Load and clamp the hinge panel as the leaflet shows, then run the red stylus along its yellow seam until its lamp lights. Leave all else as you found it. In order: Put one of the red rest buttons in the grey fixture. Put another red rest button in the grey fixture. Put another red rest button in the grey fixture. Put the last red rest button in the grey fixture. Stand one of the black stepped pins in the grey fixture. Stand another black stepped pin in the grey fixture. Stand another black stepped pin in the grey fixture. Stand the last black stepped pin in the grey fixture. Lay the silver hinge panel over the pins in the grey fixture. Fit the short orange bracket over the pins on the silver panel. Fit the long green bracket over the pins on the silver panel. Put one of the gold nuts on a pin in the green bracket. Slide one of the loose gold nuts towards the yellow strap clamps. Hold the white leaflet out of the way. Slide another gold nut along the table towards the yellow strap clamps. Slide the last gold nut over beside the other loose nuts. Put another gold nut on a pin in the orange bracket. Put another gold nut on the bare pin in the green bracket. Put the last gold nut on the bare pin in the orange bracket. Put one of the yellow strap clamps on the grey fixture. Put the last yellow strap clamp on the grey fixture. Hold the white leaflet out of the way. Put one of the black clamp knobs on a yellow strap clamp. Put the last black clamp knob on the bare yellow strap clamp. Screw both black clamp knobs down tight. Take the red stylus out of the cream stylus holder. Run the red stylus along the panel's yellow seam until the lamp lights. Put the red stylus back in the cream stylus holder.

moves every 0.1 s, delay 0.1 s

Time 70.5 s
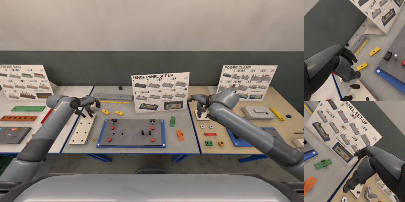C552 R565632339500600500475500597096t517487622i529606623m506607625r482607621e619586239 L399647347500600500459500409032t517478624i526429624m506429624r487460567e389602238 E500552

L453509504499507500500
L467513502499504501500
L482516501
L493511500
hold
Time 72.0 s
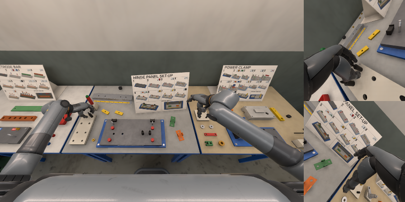C552 R565632339500600500475500597096t517487622i529606623m506607625r482607621e619586239 L383664347501600500449500414031t517477624i526430624m506429624r487460567e390602243 E500552

Lt500495500i500504500m500504500
Lt500496500i500504500m500504500
Lt500496500i500504500m500504500
Lt500496500i500504500m500504500
Lt500496500i500504500m500504500
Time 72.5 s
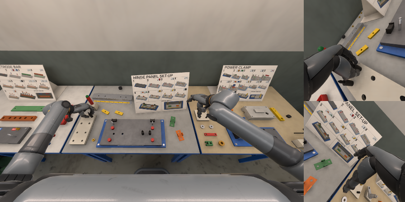C552 R565632339500600500475500597096t517487622i529606623m506607625r482607621e619586239 L383666347501600500449500414018t517470624i525436624m506436624r487460567e391603243 E500552

Lt500495500i500504500m500504500
Lt499500500i500499500m500504500
Lm500504501
Lt500501499m500504500
Lt501495499i500503500m500500499
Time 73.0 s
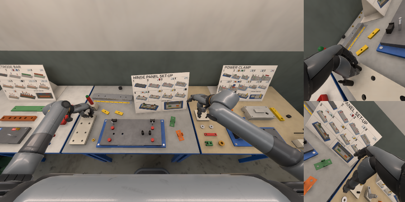C552 R565632339500600500475500597096t517487622i529606623m506607625r482607621e619586239 L383666347501600500449500414013t516468624i525437625m506441625r487460567e391603243 E500552

L500498500t501493498i500504499m500500498r500500498
L500489500m500500499r500500497
L502479499500501500500t500494499i500504499m500502500
L509475496500504500500t501493499i500505499m500502500r500500497
L518475491500507500500t501492498i500506498m500503499r500500497
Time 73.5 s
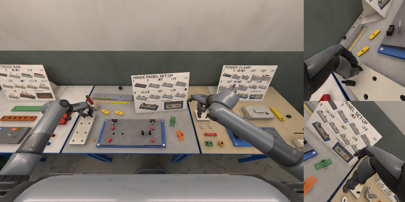C552 R565632339500600500475500597096t517487622i529606623m506607625r482607621e619586239 L383662346500600500449500414010t517466623i525437625m506442624r487460564e390602242 E500552

L530475485500511500500t501491497
L540475481500515499500t501491497i499507498m500503498r500500497
L543477479499517499500t501490497
L543480479499518500500r500500497
L546487478500517500500r500499498
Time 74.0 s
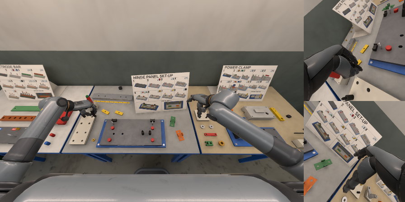C552 R565632339500600500475500597096t517487622i529606623m506607625r482607621e619586239 L400648339500600500431500427009t516465623i525437625m506443623r487460560e387599235 E500552

L548493477500517499500
L549498476499517499500
L548501477499518499500t502491497r500499499
L547507477500518499500
L545512478500517499500
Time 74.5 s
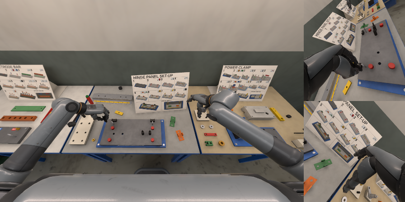C552 R565632339500600500475500597096t517487622i529606623m506607625r482607621e619586239 L425645326500600500412500453009t516465623i525437625m506443623r487459558e387598231 E500552

L543517479500516499500i499508498r500499499
L540518481500516499500
L532515485500513500500
L521510490500508500500
L511505494500504499500
